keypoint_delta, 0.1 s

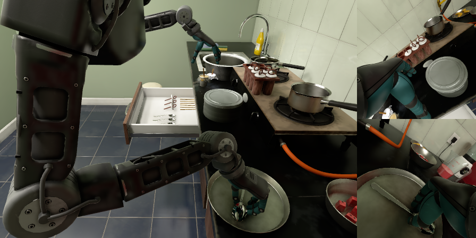R 202 518 376, 2 100 0, 96 -2 -29, 20, tips 15 17 124, 21 54 126, 4 50 125, -13 51 122. L 132 305 996, 0 100 0, -100 0 2, 96, tips 15 12 123, 21 -106 124, 4 -106 125, -13 -107 122. Base. Camera 682, 1 54 84, 100 -1 0

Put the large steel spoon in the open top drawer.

R497505501516499494480500505t501517498i499494497m500497499r500500499 L499500500
